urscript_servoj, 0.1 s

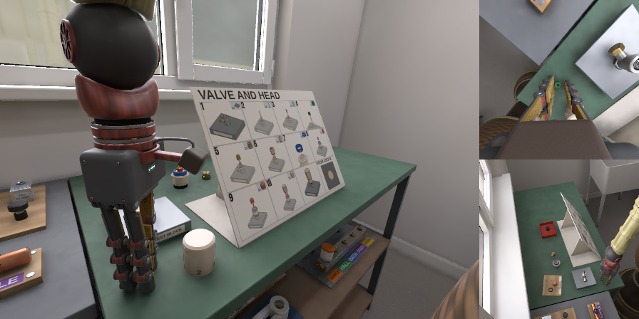R joints 15 18 43 102 0 17 -36, 463 -113 802, 0 0 -100, 37 -93 0, 22. Torso joints 249. Base. Camera 241 48 1046, 42 -85 -31, -89 -45 4
servoj([0.2568, 0.3127, 0.7538, 1.7794, -0.0026, 0.2960, -0.6348])
rq_move(212)
set_torso([0.249])
set_base([0.000, 0.000, 0.0000])

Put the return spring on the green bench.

servoj([0.2556, 0.2974, 0.7479, 1.7886, -0.0028, 0.3076, -0.6333])
set_base([0.000, 0.000, -0.0001])
